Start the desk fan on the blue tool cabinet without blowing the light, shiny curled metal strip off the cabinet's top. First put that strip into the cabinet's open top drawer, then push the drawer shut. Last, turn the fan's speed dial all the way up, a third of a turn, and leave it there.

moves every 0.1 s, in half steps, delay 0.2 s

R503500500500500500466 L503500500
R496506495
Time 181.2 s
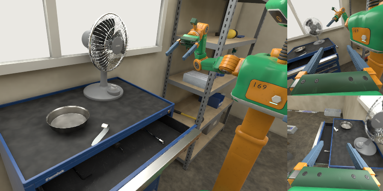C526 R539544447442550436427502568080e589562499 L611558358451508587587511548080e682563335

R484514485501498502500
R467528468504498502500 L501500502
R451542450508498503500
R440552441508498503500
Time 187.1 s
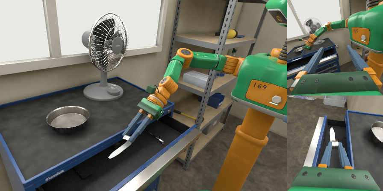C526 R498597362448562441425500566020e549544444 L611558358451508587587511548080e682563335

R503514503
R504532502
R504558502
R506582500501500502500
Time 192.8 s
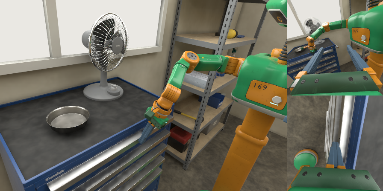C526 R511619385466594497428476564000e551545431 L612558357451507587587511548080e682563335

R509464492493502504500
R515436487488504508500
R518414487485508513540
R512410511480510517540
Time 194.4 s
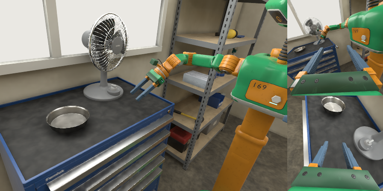C526 R496588432430563467451491587047e571557491 L611558358451508587587511548080e682563335

R463488604483510517500e548530519
R458496598483510515500e532522509
R453506583485510513500e511512501
R457516551492508509500
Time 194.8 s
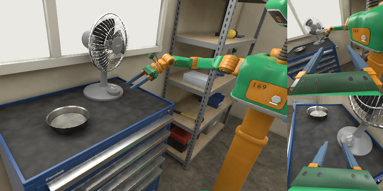C526 R487586453421551464458498591047e581563496 L611558358451508587587511548080e682563335

R469520519498506507500
R486514505
hold
hold
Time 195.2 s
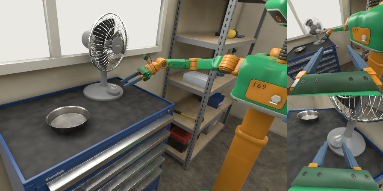C526 R480590459418545465461500592047e579563494 L611558358451508587587511548080e682563335

R503498503
R498500501500500500500
R486506496498496501500
R472512495498492501500
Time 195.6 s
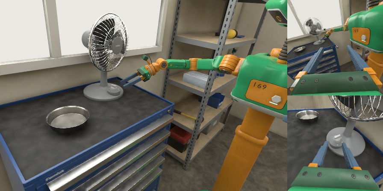C526 R480590460418545465461500592047e579563494 L611558358451508587587511548080e682563335

R459516493498490504500
R455518491498490504500
R462514490498492504500
R476508491
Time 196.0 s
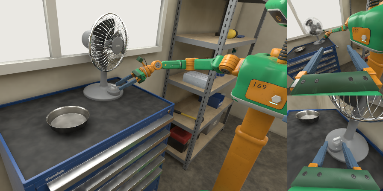C526 R470594458420543459454501589047e571563489 L611558358451508587587511549080e682563335

R490502495501500502500
hold
hold
R504498502500500500475
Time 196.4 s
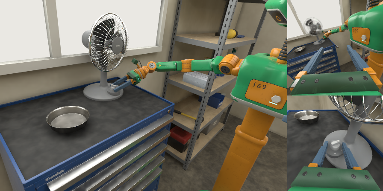C526 R468594457420542458454500589047e567563486 L611558358451508587587511548080e682563335

hold
R503500500
hold
hold
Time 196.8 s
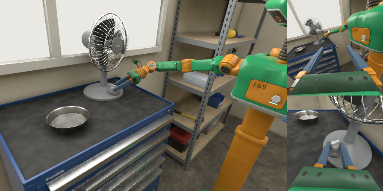C526 R468594457420542458454500589031e567563486 L611558358451508587587511548080e682563335

R503498500e498488504
R503498503e494474505
Re493470504
Re493472501
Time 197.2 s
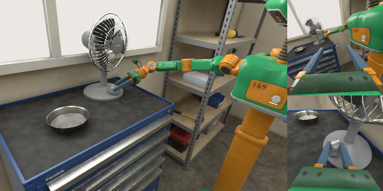C526 R468594457420542458454500589031e567561487 L611558358451508587587511548080e682563335

R501496504501502502500e493474501
R502496506e493476501
Re492478499
R502494506
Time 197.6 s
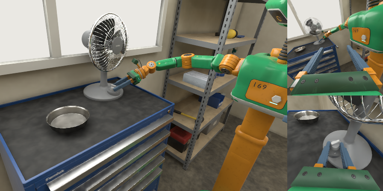C526 R468595456420542458454501589031e566556487 L611558358451508587587511548080e682563335

R501494507e488482495
R501492507e490480495
Re495484497
R500490503
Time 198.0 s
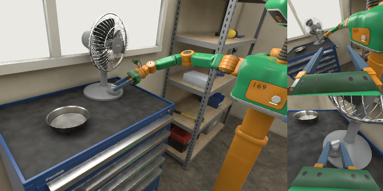C526 R468595457420543458454501589031e565552487 L611558358451508587587511548080e682563335

R501492502503506503500
R500492503503514503500
R500490503501524504500
R500488503501530504500
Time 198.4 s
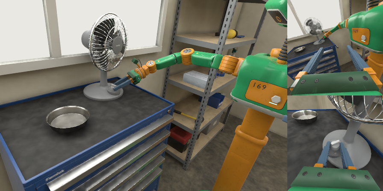C526 R468595457418543462458501591031e565551487 L611558358451508587587511548080e682563335

R500488500501532504500
R502490499503536503500
R503492497501536502500
R503492497500534503500
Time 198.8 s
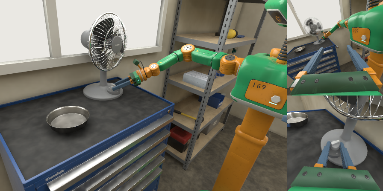C526 R468596458411543484483500599031e564546486 L611558358451508587587511548080e682563335

R503492497500534503500
R505492496500536503500
R505492496498536504500
R503492495498534504500
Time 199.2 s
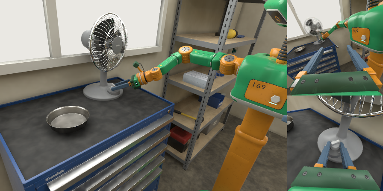C526 R468596458411543511511499599031e560549481 L611558358451508587587511548080e682563335

R503492495500534503500e471516451
R502494496500534503500e472516444
R502494496500534503500
R502494496500534503500
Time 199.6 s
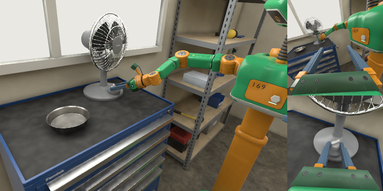C526 R469596459418543538542499591031e554553471 L611558358451508587587511549080e682563335

R503494495498530501500
R503494495498522501500
R502494493498514501516
hold
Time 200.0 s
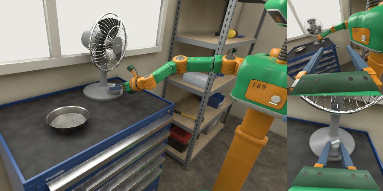C526 R469597459427543554559499581031e550557459 L611558358451508587587511549080e682563335

R502494496500500503500
hold
R503496503498494501500
R501496502498488501500
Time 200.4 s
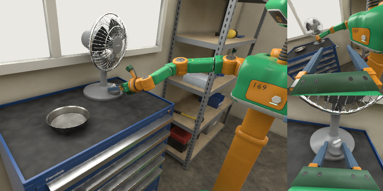C526 R469596457428542556561500579047e550557457 L611558358451508587587511549080e682563335

R501498502500478500500
R500498500500470500500
R500498500500464500500
R502498499500462500500
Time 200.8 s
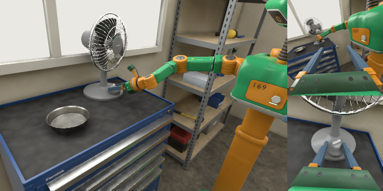C526 R469596458421542544549500587047e552555466 L611558358451508587587511548080e682563335

R503498500500462500500
R503500500500462500500
R502500499499462498500
R502498499500462497500
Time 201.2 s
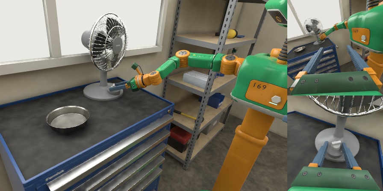C526 R468596458411542520522500597047e557551477 L611558358451508587587511548080e682563335

R502496499500462500500
R502496499500462500500
R503498497500462500500
R503498497500462500500
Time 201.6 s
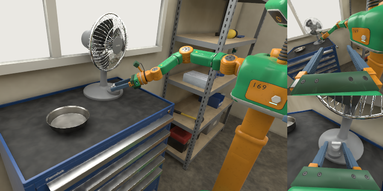C526 R468595457410542492491500600047e562547484 L611558358451508587587511548080e682563335

R504498499500466500500
R506498500500472500500
R506502500499478498500
R506506500499480498500
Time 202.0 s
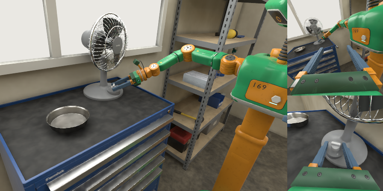C526 R468595457414542471468500595047e565547487 L611558358451508587587511548080e682563335

R505506496499480498500
R503502495500480500500
R503498497500486500500
hold
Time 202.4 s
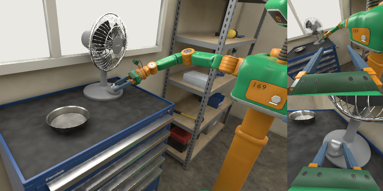C526 R468595457419542460456500590047e565552487 L611558358451508587587511548080e682563335

R502498499
hold
hold
hold
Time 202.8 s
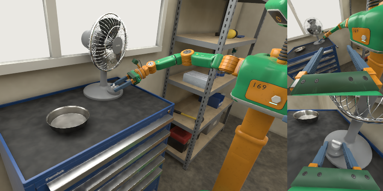C526 R468595457420542458454500589047e565553487 L611558358451508587587511548080e682563335

hold
hold
hold
hold
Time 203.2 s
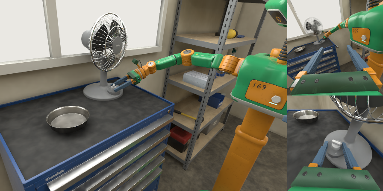C526 R468595457420542458454500589047e565553487 L611558358451508587587511548080e682563335

hold
hold
hold
hold
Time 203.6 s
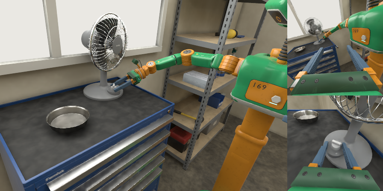C526 R468595457420542458454500589047e565553487 L611558358451508587587511548080e682563335

hold
hold
hold
hold
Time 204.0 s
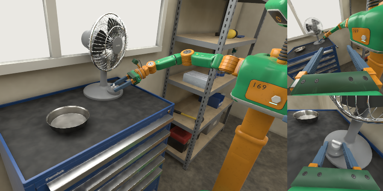C526 R468595457420542458454500589047e565553487 L611558358451508587587511548080e682563335

hold
hold
hold
hold
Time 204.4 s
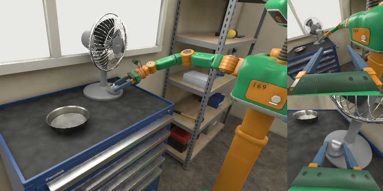C526 R468595457420542458454500589047e565553487 L611558358451508587587511548080e682563335

hold
hold
hold
hold
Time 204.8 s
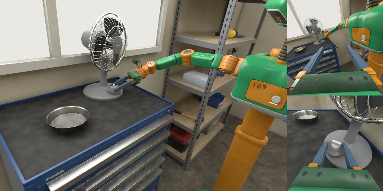C526 R468595457420542458454500589047e565553487 L611558358451508587587511548080e682563335

hold
hold
hold
hold
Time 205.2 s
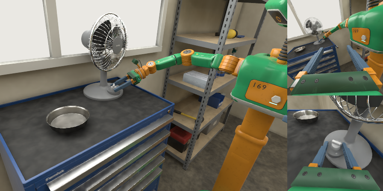C526 R468595457420542458454500589047e565553487 L611558358451508587587511548080e682563335

hold
hold
hold
hold
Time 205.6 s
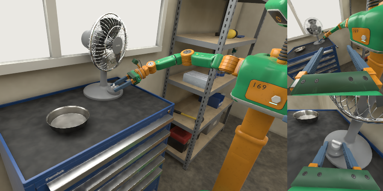C526 R468595457420542458454500589047e565553487 L611558358451508587587511548080e682563335

hold
hold
hold
hold
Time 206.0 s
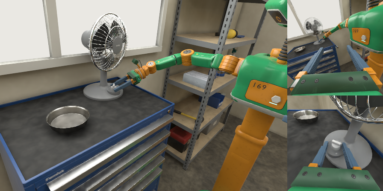C526 R468595457420542458454500589047e565553487 L611558358451508587587511548080e682563335

hold
hold
hold
hold
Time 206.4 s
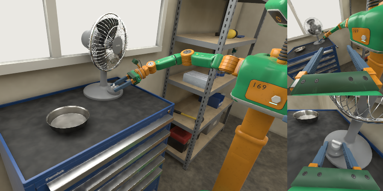C526 R468595457420542458454500589047e565553487 L611558358451508587587511548080e682563335

hold
hold
hold
hold
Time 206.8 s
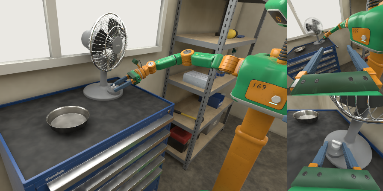C526 R468595457420542458454500589047e565553487 L611558358451508587587511548080e682563335

hold
hold
hold
hold
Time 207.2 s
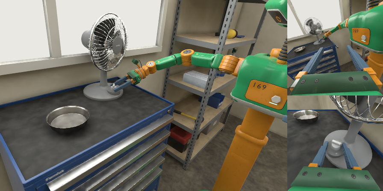C526 R468595457420542458454500589047e565553487 L611558358451508587587511548080e682563335

hold
R501498502500500500495
R498496504500500500475
hold
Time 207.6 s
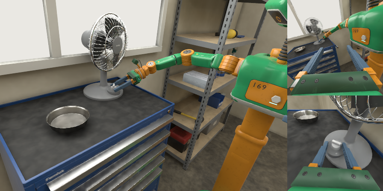C526 R468595457420543458454500589042e565553487 L611558358451508587587511548080e682563335

hold
hold
R502496499501502502500
R501498502500508500500
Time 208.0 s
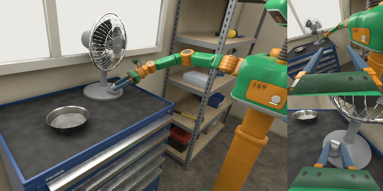C526 R468595457420543458454500589031e564553486 L611558358451508587587511548080e682563335

R501496502501514502500
R500494506501518502500
R500492503501518502500
R498488501501520504500
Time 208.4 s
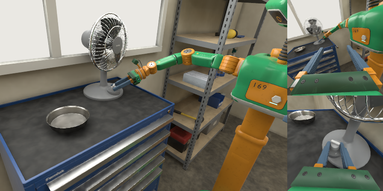C526 R468595457416543467464501593031e565551487 L611558358451508587587511549080e682563335

R499488498502522506500
R502488499501528504500
R503488500503532503500
R504490499503534503500
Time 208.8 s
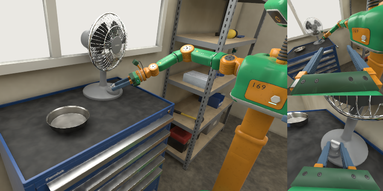C526 R467596457412543481480501598031e564546486 L611558358451508587587511548080e682563335

R505490503503536503500
R505490503503534503500
R504492502503534503500
R506492500503534503500
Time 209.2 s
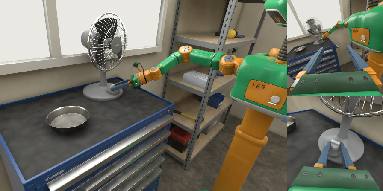C526 R468596458410543505507502600031e561548482 L611558358451508587587511548080e682563335

R506492500503534503500
R504492499503534503500
R504490499503534500500
R504492499503534500500
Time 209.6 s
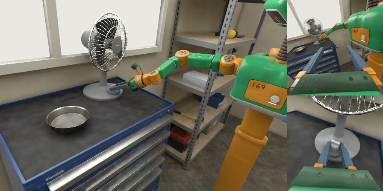C526 R468597458415543530534501594031e555554474 L611558358451508587587511548080e683563335

R504492502503534503500
R504492502503534503500
R503492500501530502500
R506492500503526503500
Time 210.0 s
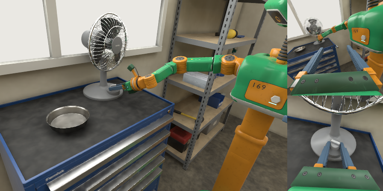C526 R468597458427544552559501581031e551558461 L611558358451508587587511549080e683563335

R508492503504520502500
R510492505504512502500
hold
hold
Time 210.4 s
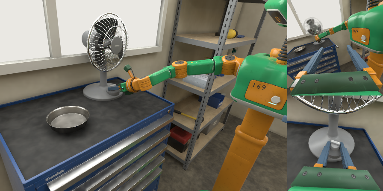C526 R468597458433543560567501574031e550560452 L611558358451508587587511548080e683563335

hold
hold
hold
hold
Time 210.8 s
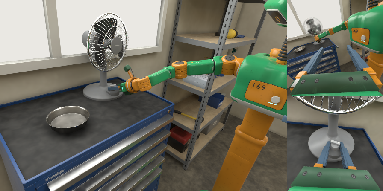C526 R468597458433543560567501574031e550560452 L611558358451508587587511548080e683563335

hold
hold
hold
hold
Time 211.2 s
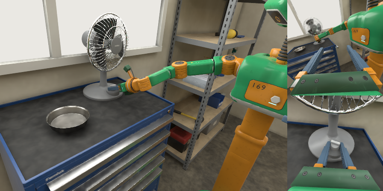C526 R468597458433543560567501574031e550560452 L611558358451508587587511548080e683563335

hold
hold
hold
hold
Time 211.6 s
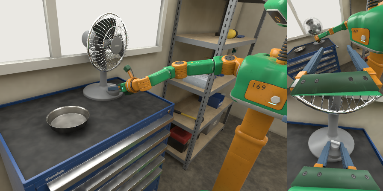C526 R468597458433543560567501574031e550560452 L611558358451508587587511548080e683563335

hold
hold
hold
hold
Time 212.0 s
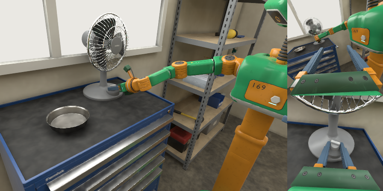C526 R468597458433543560567501574031e550560452 L611558358451508587587511548080e683563335

hold
hold
hold
hold
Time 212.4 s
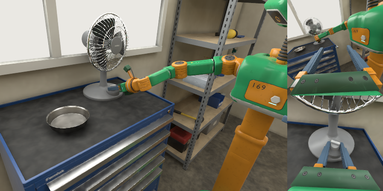C526 R468597458433543560567501574031e550560452 L611558358451508587587511548080e683563335

hold
hold
hold
R510492505503502500516
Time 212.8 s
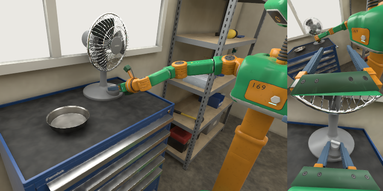C526 R468597458433543560567501574031e550560452 L611558358451508587587511548080e683563335

hold
hold
R503498500
R500500497
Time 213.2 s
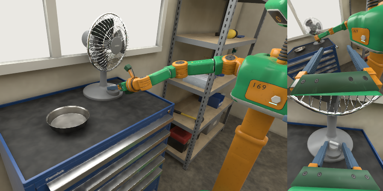C526 R469596459433543561567500574047e550560452 L612558358451508587587511548080e682563335

R508496493
R518490487500496500500
R532480469500490500500
R544472450500484500500
